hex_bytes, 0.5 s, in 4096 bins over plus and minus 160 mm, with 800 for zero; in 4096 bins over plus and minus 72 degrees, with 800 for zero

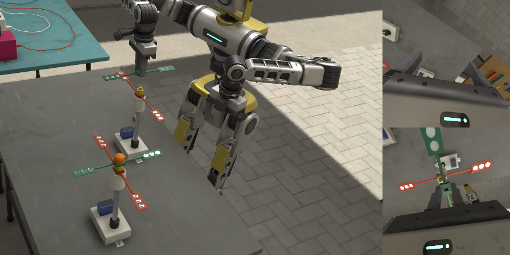R -52 819 1400, 0 100 1, -50 -1 87, 24. L 226 858 1193, 0 100 0, 73 0 -68, 110. Base. Camera 1177, 9 59 80, 99 -15 0

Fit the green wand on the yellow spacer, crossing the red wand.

8097398F98067FB7CAD34800800800800800800000800800800
